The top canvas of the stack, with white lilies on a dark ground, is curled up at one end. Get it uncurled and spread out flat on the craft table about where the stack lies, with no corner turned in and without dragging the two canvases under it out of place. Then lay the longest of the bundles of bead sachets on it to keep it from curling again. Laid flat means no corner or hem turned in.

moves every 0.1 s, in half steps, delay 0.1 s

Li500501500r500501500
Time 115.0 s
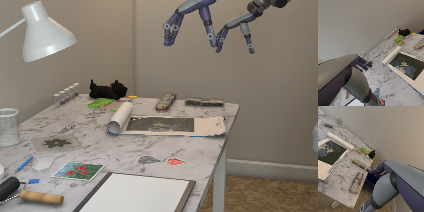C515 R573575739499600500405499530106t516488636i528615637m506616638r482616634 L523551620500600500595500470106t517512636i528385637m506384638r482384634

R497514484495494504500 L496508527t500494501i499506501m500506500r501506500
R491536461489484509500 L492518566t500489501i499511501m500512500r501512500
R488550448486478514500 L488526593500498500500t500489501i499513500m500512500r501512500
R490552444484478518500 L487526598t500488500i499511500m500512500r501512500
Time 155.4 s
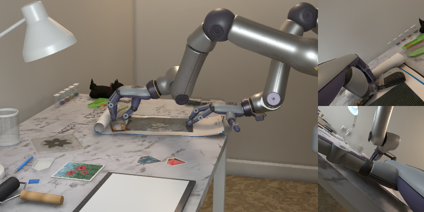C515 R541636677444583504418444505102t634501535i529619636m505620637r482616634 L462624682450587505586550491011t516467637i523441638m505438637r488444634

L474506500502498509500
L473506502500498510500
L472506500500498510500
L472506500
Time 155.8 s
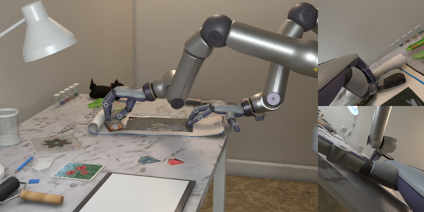C515 R541636677444583504418444505102t634501535i529619636m506620637r482616634 L457624682445583505583556493011t516467637i523441638m506438637r488444634

L472504500
L470504501
L471504503500498500500
L471504503
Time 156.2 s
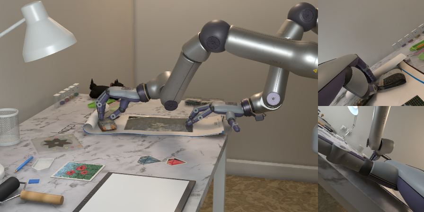C515 R541636677444583504418444505102t634501535i529619636m506620637r482616634 L451624683444583504583556493011t516467637i523441638m505438637r488444634

L471504503
L472504500501498502500
L473504502
L482504500
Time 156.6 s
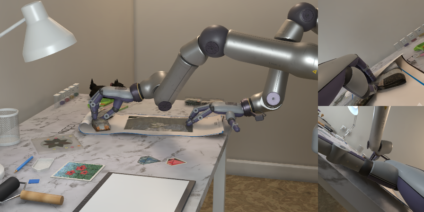C515 R541636677444583504418444505102t634501535i529619636m506620637r482616634 L446624683444583504582556494011t516467637i523441638m506438638r488444634

hold
hold
hold
hold
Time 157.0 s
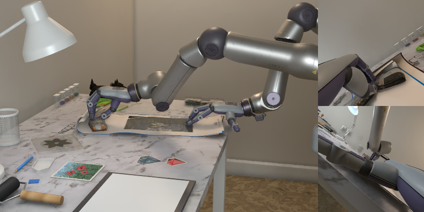C515 R541636677444583504418444505102t634501535i529619636m506620637r482616634 L445624683444582504582557494012t516467637i523440638m506438638r488444634

hold
hold
hold
hold
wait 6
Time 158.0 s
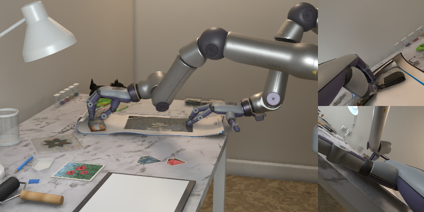C515 R541636677444583504418444505102t634501535i529619636m505620637r482616634 L445624683444582504582557494012t516467637i523440638m505437638r488443634

hold
hold
hold
hold
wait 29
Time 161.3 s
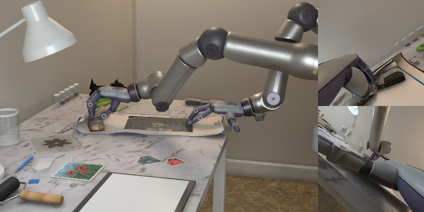C515 R541636677444583504418444505102t634501535i529619636m505620637r482616634 L445624683444582504582557494012t516467637i523440638m505437638r488443634

hold
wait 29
L488506502
L478506502
L473504502
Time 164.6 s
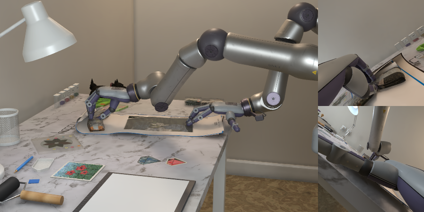C515 R541636677444583504418444505102t634501535i529619636m505620637r482616634 L443624683444582504582557494011t516467637i523441638m505438638r488444634

L473504502
L473506502500498500500
L472506500
L473506502
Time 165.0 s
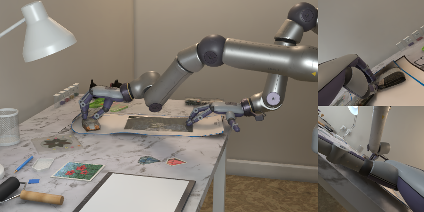C515 R541636677444583504418444505102t634501535i529619636m505620637r482616634 L437625684444583503582556495011t516467637i523441638m505438638r488444634

L473504502501500502500
L473504502
L474506500500500503500
L476506502
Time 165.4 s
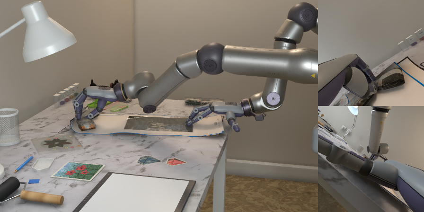C515 R541636677444583504418444505102t634501535i529619636m506620637r482616634 L432624684443582504582557495011t516467637i523441638m506438638r488444634

L477504501
L480504501
L483504501
L486504501
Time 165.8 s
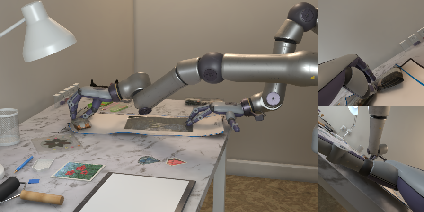C515 R541636677444583504418444505102t634501535i529619636m505620637r482616634 L428625684443582503582557495011t516467637i523440638m505438638r488444634

L490504500
hold
hold
hold
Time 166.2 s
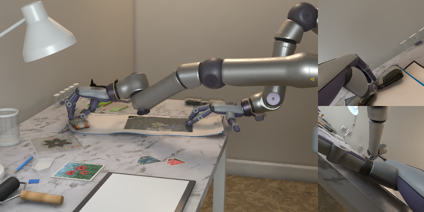C515 R541636677444583504418444505102t634501535i529619636m506620637r482616634 L427624684443582504582557495012t517467637i523440638m505438638r488444634

hold
hold
hold
hold
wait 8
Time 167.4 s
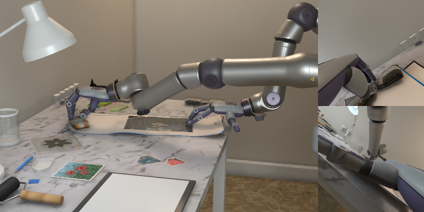C515 R541636677444583504418444505102t634501535i529619636m505620637r482616634 L427624684443582504582558495012t517467637i523440638m505438638r488444634

hold
hold
hold
hold
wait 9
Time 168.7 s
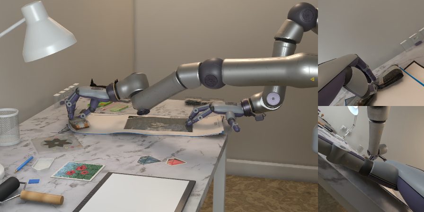C515 R541636677444583504418444505102t634501535i529619636m506620637r482616634 L427624684443582504582558495012t517467637i523440638m506438638r488444634

hold
hold
hold
hold
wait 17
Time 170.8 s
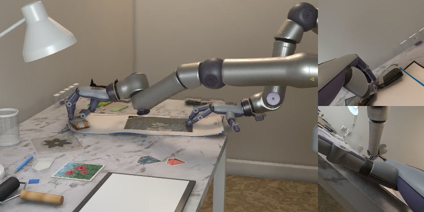C515 R541636677444583504418444505102t634501535i529619636m506620637r482616634 L427624684443582504582558495012t517467637i523440638m505438638r488444634

hold
hold
hold
hold
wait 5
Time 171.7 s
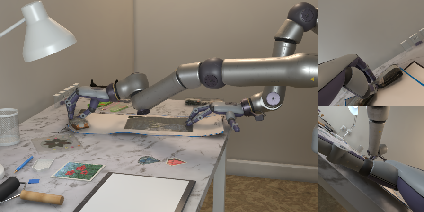C515 R541636677444583504418444505102t634501535i529619636m505620637r482616634 L427624684443582504582558495012t517467637i523440638m506438638r488444634

hold
hold
hold
hold
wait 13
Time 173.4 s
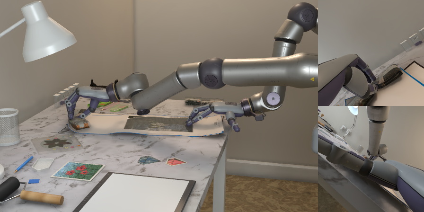C515 R541636677444583504418444505102t634501535i529619636m506620637r482616634 L427624684443582504582558495012t517467637i523440638m506438638r488444634

hold
hold
hold
hold
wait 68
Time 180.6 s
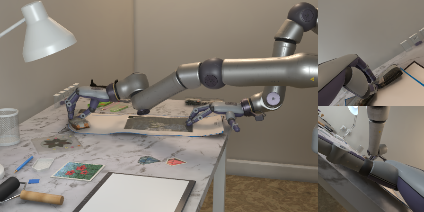C515 R541636677444583504418444505102t634501535i529619636m505620637r482616634 L427624684443582504582558495012t518467637i523440638m506438638r488444634

hold
hold
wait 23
Rm500513496r499515494
Rm500516495
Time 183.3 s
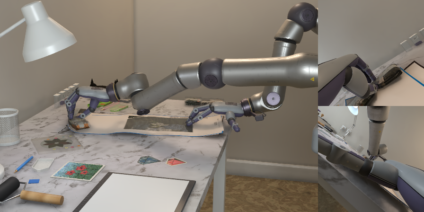C515 R541636677444583504418444505102t634501535i529619636m506621637r482617634 L427624684442582504582558495012t518467637i523440638m505438638r488444634

Rm500515495r499515494
Rm500513495r499514492
Rm500509496r499514492
Rm500508497r499511493
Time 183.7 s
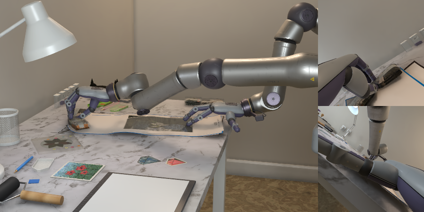C515 R541637677444583504417444506106t634501535i529620635m506639631r480637625 L427624684442582504582558495011t518466637i523439638m505438638r488444634

Rm500506498r499507495
Rm500505499r499506496
Rm500505498
Rm500505498
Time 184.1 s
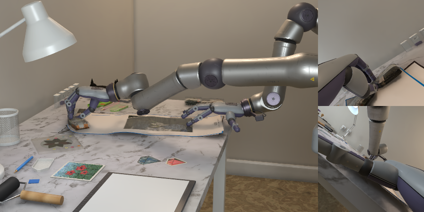C515 R541637677444583504417444506106t634501535i529620635m505648628r479648618 L427624684442582504582558495011t518466637i523439638m506438638r488444634

Rm500506497r500502499
hold
Rm500505497
Rm500504497
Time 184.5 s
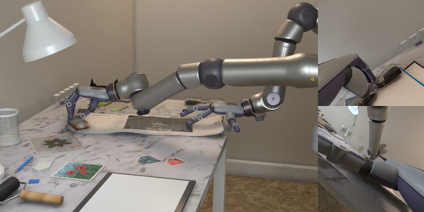C515 R541637677444583504417444506106t634501535i529620635m506654625r479650616 L427624684442582504582558495011t518466637i523439638m506438638r488444634

hold
R502504499m500502499
R502492496501500494500
R502474490499500493500
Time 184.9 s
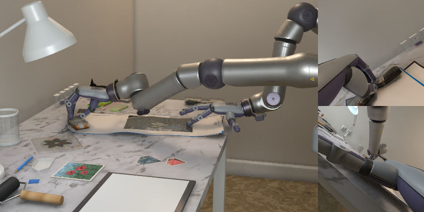C515 R541636677445583504417445506106t634501535i529620635m506658622r479651616 L427624684442582504582558495011t518466637i523439638m506438638r488444634

R506462467501500492500
R509460438501500492500
R513470417500500490500
R516482412500500490500
